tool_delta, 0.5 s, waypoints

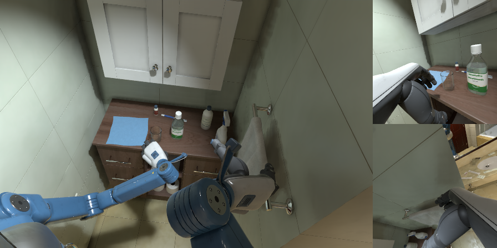R 190 518 344, 8 46 88, 91 33 -25, 136, tips 21 -16 175, 30 148 177, 6 149 178, -18 150 173, -40 147 146. L -73 1129 773, 6 83 56, 72 35 -60, 89, tips 21 -11 177, 30 -122 178, 6 -122 178, -18 -123 173, -39 -126 155. Camera 1447, 6 75 66, 100 -7 0

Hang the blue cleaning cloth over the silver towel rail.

R500500499500500500500t500500500 L444336535496473439499t500500500i500500500m500500500r500500500l500500500
